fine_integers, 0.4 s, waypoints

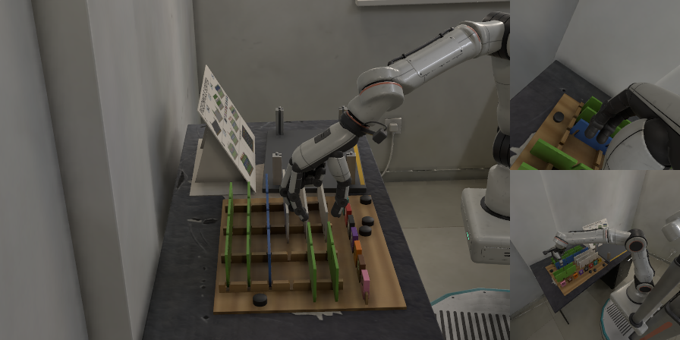R 563 447 202, -3 2 -100, 99 14 -3, 50, tips 22 28 177, 34 97 178, 9 102 178, -14 57 95, -30 55 85. Base. Camera 462 1778 941, 16 -89 -43, -99 -16 -3
56283,44673,20172,-20436,-23409,67,5003,2160,2808,17665,3388,9716,17819,868,10167,17802,-1399,5662,9458,-2989,5548,8496,0,0,0

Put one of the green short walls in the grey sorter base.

57376,46945,16414,-20586,-24197,-782,2472,2162,4281,17672,3393,8726,17829,867,9065,17807,-1406,5679,9426,-2952,5546,8496,-7,3,0
